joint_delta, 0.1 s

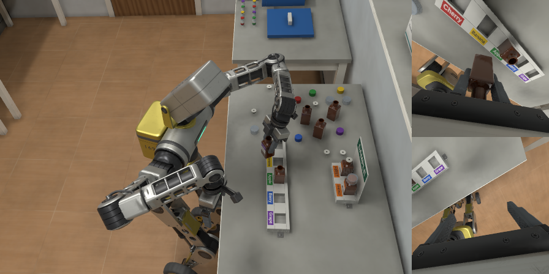R joints 1 122 34 118 -45 101 -138, 281 -290 326, 0 0 -100, 0 -100 0, 110. L joints 94 47 -81 116 -66 92 -63, 335 122 170, -22 -22 -95, 71 -70 0, 40. Torso joints 395. Base. Camera 588 -893 1469, -30 58 -76, 92 37 -8

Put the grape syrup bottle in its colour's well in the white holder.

R500500500499501501500500 L510366497370498528436490
